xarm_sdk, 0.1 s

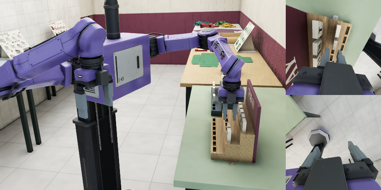R 328 -409 329, 0 0 -100, 0 -100 0, 94. L 547 109 149, 1 0 -100, -92 -39 -1, 26. Base. Camera 908 -958 648, -56 75 -34, 81 58 -4
right.set_servo_cartesian([328.0, -408.9, 329.5, -179.9, 0.0, 0.0])
right.set_gripper_position(850)
left.set_servo_cartesian([547.5, 108.9, 148.8, -179.6, -0.1, -66.8])
left.set_gripper_position(233)
base.move(0.0, 0.0, 0.0)

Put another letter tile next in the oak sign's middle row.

right.set_servo_cartesian([327.6, -407.8, 330.2, -180.0, 0.0, 0.0])
left.set_servo_cartesian([528.5, 169.5, 175.0, -179.8, 0.0, -66.8])
base.move(0.0, -0.1, 0.0)
